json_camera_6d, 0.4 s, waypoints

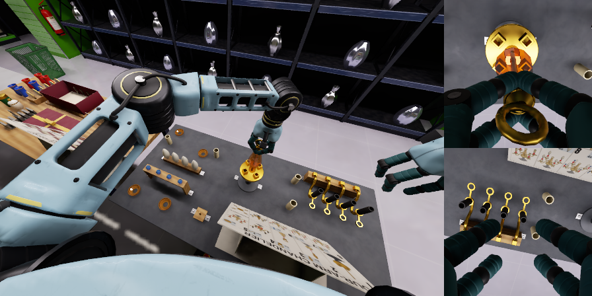R 412 80 355, 0 61 80, -99 -12 9, 30, tips 19 -23 131, 19 23 131, -19 23 131, -19 -23 131. L 136 -1 548, -6 57 82, -92 -35 18, 0, tips 20 5 129, 19 -6 130, -19 -5 130, -19 6 131. Base. Head 9 53. Camera 733, 0 -61 -80
{"right": {"position": [0.412, 0.080, 0.355], "rotation": [-0.154, 0.786, -0.599, -0.988, -0.123, 0.093], "gripper": 0.030, "thumb": [0.019, -0.023, 0.131], "index": [0.019, 0.023, 0.131], "middle": [-0.019, 0.023, 0.131], "ring": [-0.019, -0.023, 0.131]}, "left": {"position": [0.136, -0.001, 0.548], "rotation": [-0.390, 0.740, -0.548, -0.919, -0.354, 0.176], "gripper": 0.000, "thumb": [0.020, 0.005, 0.129], "index": [0.019, -0.006, 0.130], "middle": [-0.019, -0.005, 0.130], "ring": [-0.019, 0.006, 0.131]}, "base": [0.000, 0.000, 0.000], "head": [0.154, 0.918]}

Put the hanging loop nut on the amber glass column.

{"right": {"position": [0.412, 0.080, 0.356], "rotation": [-0.153, 0.786, -0.599, -0.988, -0.122, 0.093], "gripper": 0.029, "thumb": [0.019, -0.023, 0.131], "index": [0.019, 0.023, 0.131], "middle": [-0.019, 0.023, 0.131], "ring": [-0.019, -0.023, 0.131]}, "left": {"position": [0.136, 0.000, 0.550], "rotation": [-0.737, 0.545, -0.400, -0.675, -0.629, 0.386], "gripper": 0.000, "thumb": [0.019, -0.007, 0.123], "index": [0.019, 0.016, 0.118], "middle": [-0.019, 0.017, 0.117], "ring": [-0.019, -0.017, 0.117]}, "base": [0.000, 0.000, 0.000], "head": [0.154, 0.918]}
